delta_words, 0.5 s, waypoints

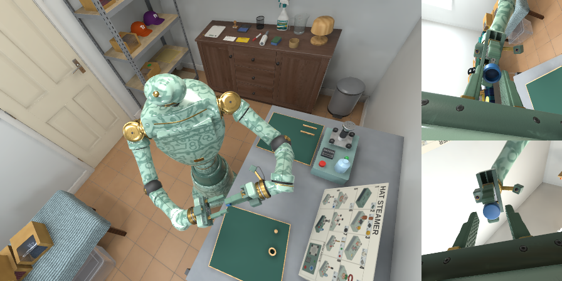R -100 766 221, 92 -35 18, -19 -1 98, 46. L -73 759 225, -92 34 -18, 33 94 8, 28. Base. Camera 1072, -16 81 56, 98 19 0

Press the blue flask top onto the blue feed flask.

R right 13 up 4 away 2 tipaway 0 L right 0 close 3 B500500500
